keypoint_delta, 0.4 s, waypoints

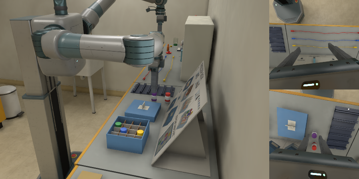R 101 458 1050, 0 100 0, 26 0 97, 42. L 172 297 1562, 0 100 0, 8 0 100, 128. Base. Camera 539, 0 40 92, 100 1 0

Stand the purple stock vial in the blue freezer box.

R500518500500500500500500500 L500500500500500500500500500 B500500500
